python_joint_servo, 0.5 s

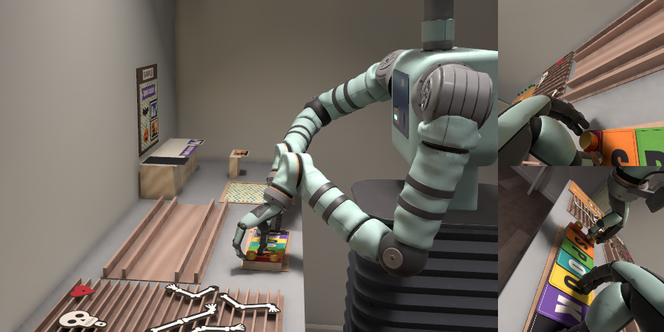R joints 50 52 -77 116 54 -42 29, 365 -61 16, 4 7 -100, 40 91 8, 60, tips 13 3 104, 19 76 105, 6 75 105. L joints 13 1 -32 113 16 -130 108, 399 110 34, 0 0 -100, -81 -59 0, 32, tips 13 -17 104, 20 -61 105, 6 -62 105. Torso joints 281. Base. Camera 317 1202 505, 8 -97 -25, -100 -9 2
right.servo_j([0.873, 0.901, -1.342, 2.024, 0.934, -0.730, 0.507])
right.gripper.move(0.060)
right.move_thumb(0.013, 0.003, 0.104)
right.move_index(0.019, 0.076, 0.105)
right.move_middle(0.006, 0.075, 0.105)
left.servo_j([0.226, 0.016, -0.561, 1.969, 0.278, -2.275, 1.885])
left.gripper.move(0.032)
left.move_thumb(0.013, -0.017, 0.104)
left.move_index(0.020, -0.061, 0.105)
left.move_middle(0.006, -0.062, 0.105)
torso.move(0.281)
base.move(0.000, 0.000, 0.000)

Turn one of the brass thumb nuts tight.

right.servo_j([0.875, 0.887, -1.355, 2.001, 0.941, -0.733, 0.498])
right.gripper.move(0.063)
right.move_thumb(0.012, 0.002, 0.104)
right.move_index(0.019, 0.076, 0.106)
right.move_middle(0.006, 0.080, 0.107)
left.servo_j([0.226, 0.047, -0.563, 1.990, 0.307, -2.248, 1.850])
left.gripper.move(0.014)
left.move_thumb(0.013, -0.026, 0.104)
left.move_index(0.020, -0.052, 0.105)
left.move_middle(0.005, -0.052, 0.105)
